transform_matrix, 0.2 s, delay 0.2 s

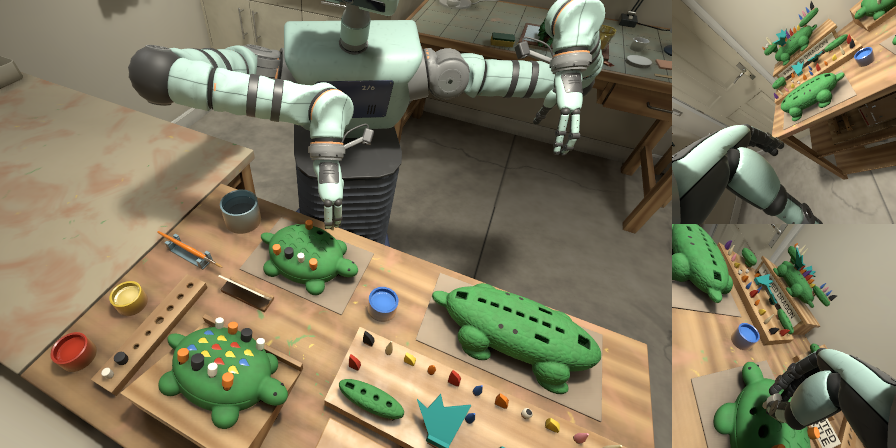R 523 -75 106, 7 -1 -100, 99 -8 7, 4, tips 13 30 104, 20 47 105, 5 47 105. L 411 359 206, 0 0 -100, -100 0 0, 81, tips 13 10 103, 18 -89 104, 3 -90 105. Base. Camera 1004 -112 632, -67 6 -74, 7 100 2
right matrix: 0.078 0.995 0.067 0.523 0.997 -0.078 -0.009 -0.075 -0.004 0.067 -0.998 0.106; gripper: 0.004; thumb: 0.013 0.030 0.104; index: 0.020 0.047 0.105; middle: 0.005 0.047 0.105
left matrix: 0.000 -1.000 -0.002 0.411 -1.000 0.000 0.000 0.359 0.000 0.002 -1.000 0.206; gripper: 0.081; thumb: 0.013 0.010 0.103; index: 0.018 -0.089 0.104; middle: 0.003 -0.090 0.105
base: 0.000 0.000 0.000

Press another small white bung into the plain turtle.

right matrix: 0.078 0.996 0.049 0.524 0.997 -0.078 -0.004 -0.075 0.000 0.049 -0.999 0.089; gripper: 0.000; thumb: 0.014 0.042 0.100; index: 0.019 0.040 0.103; middle: 0.005 0.041 0.102
left matrix: 0.000 -1.000 -0.003 0.411 -1.000 0.000 0.000 0.359 0.000 0.003 -1.000 0.206
